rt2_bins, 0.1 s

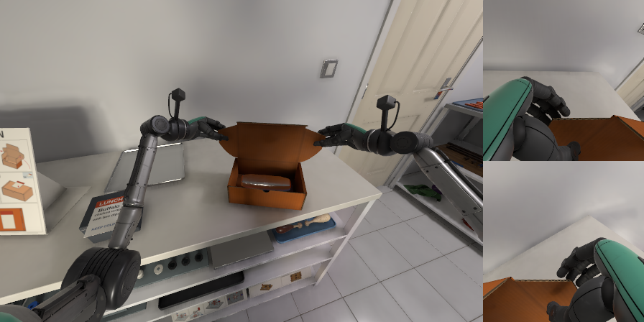R 641 -156 1080, 20 84 -50, 97 -24 0, 35, tips 16 24 124, 21 72 125, 4 75 125, -12 75 122, -27 77 109. L 637 153 1080, 20 -84 -50, -97 -25 2, 35, tips 15 -23 124, 21 -73 125, 4 -74 125, -13 -75 122, -27 -77 109. Base. Head 9 33. Camera 120 13 1369, 79 12 -60, 15 -99 -1

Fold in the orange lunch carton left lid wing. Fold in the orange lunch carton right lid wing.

0 128 128 128 128 128 128 161 128 132 128 128 124 128 128 126 128 128 126 128 128 127 128 128 128 128 128 128 128 160 127 125 128 128 131 128 128 129 128 128 131 128 128 129 128 128 128 128 128 128
